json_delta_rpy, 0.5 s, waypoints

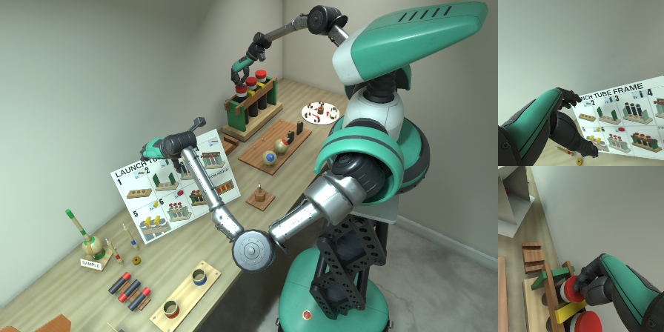R 586 -441 258, 3 0 -100, 88 47 3, 0, tips 7 50 118, 22 40 120, 1 55 125, -13 51 122, -27 53 109. L 578 201 353, 19 -16 -97, -96 19 -22, 93, tips 15 7 124, 21 -100 125, 4 -101 125, -12 -101 122, -28 -101 104. Base. Camera 13 796 1057, 30 -65 -70, -93 -36 -6

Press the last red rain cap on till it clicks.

{"right": {"position": {"x": -5.1, "y": -7.1, "z": -31.5}, "rotation": {"roll": 0.0, "pitch": 1.6, "yaw": 0.0}, "thumb": {"thumb_x": 4.2, "thumb_y": -4.9, "thumb_z": 1.7}, "index": {"index_x": 1.2, "index_y": 6.5, "index_z": 3.7}, "middle": {"middle_x": 0.5, "middle_y": -0.5, "middle_z": 2.4}, "ring": {"ring_x": 0.0, "ring_y": 0.9, "ring_z": 0.0}, "little": {"little_x": 0.0, "little_y": -0.1, "little_z": 0.0}}, "left": {"position": {"x": -0.5, "y": 1.1, "z": -1.2}, "thumb": {"thumb_x": 0.0, "thumb_y": -0.1, "thumb_z": 0.0}, "index": {"index_x": 0.0, "index_y": -0.8, "index_z": -0.1}, "middle": {"middle_x": 0.0, "middle_y": -0.5, "middle_z": 0.0}, "ring": {"ring_x": 0.0, "ring_y": -0.2, "ring_z": 0.0}, "little": {"little_x": 0.1, "little_y": -0.2, "little_z": 0.1}}, "base": {"forward": 0.0, "left": -0.1, "turn_left": 0.0}}
